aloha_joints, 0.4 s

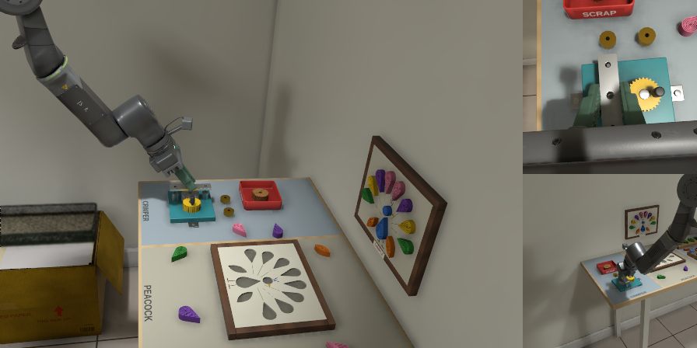R joints -39 49 94 -75 14 -85, 596 352 62, 55 16 -82, 27 -96 0, 23. Torso joints 410. Camera 771 -696 680, 0 88 -48, 99 5 10
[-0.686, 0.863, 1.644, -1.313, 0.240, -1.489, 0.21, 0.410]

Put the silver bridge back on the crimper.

[-0.672, 0.884, 1.651, -1.436, 0.226, -1.375, 0.11, 0.410]
